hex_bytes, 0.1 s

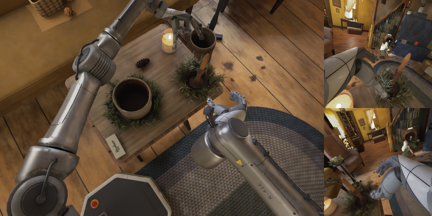R 209 577 222, -11 64 76, 99 0 14, 62, tips 12 12 134, 25 89 135, 7 90 135, -11 44 71. L 118 650 502, 33 65 -69, -93 10 -35, 104, tips 9 9 133, 26 -111 135, 7 -111 136, -11 -43 71. Camera 1498, 2 95 31, 100 -2 0

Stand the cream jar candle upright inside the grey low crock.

8007FF8008008008006838008008008008008008008008008008008007A98257C67D971F83D000800800800800800800800800800800800800
